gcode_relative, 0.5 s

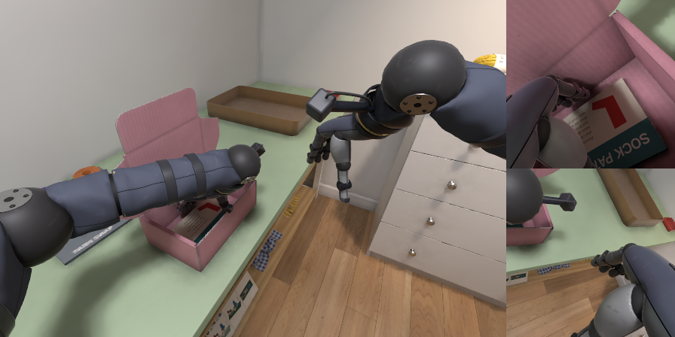R 456 -241 1006, 0 0 -100, 100 0 0, 96, tips 15 -12 123, 21 106 124, 4 106 125, -13 107 122, -28 104 102. L 601 -24 823, 2 2 -100, -69 -73 -3, 96, tips 15 17 121, 20 -107 124, 4 -109 124, -13 -108 121, -28 -103 103. Base. Head -14 35. Camera 136 -22 1272, 80 -20 -57, -24 -97 0

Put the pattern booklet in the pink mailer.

T2 G91 G1 X-19.0 Y8.6 Z77.3
T2 M100 (thumb) 0.0 -1.7 0.3
T2 M100 (ring) 0.0 -2.2 -0.9
T2 M100 (little) 0.0 -2.5 -0.7
